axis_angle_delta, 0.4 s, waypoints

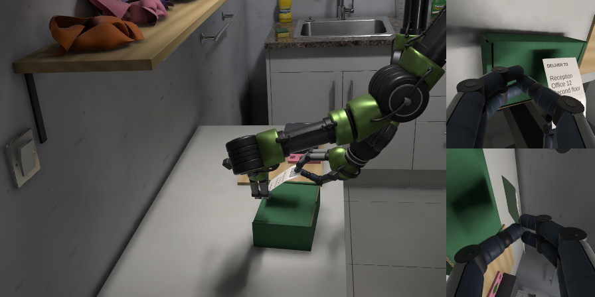R 459 -10 176, 80 -52 -31, 31 -9 95, 0, tips 0 -6 144, 12 7 146, -12 7 146. L 570 49 157, -16 -39 -91, -30 -86 42, 0, tips 0 4 144, 12 -5 146, -12 -5 146. Base. Camera 727 1265 822, -5 -91 -40, -99 8 -8

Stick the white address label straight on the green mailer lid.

right position: 0.4 -0.2 -3.7; rotation: 0.98 0.19 -0.02 1.4; thumb: 0.0 0.8 -0.3; index: 0.0 -0.8 -0.3; middle: 0.0 -0.8 -0.3
left position: -1.2 -2.7 -1.6; rotation: 0.97 -0.04 -0.22 0.1; thumb: 0.0 -0.2 -0.1; index: 0.0 0.0 -0.1; middle: 0.0 0.1 0.0
base: 0.0 0.0 0.0
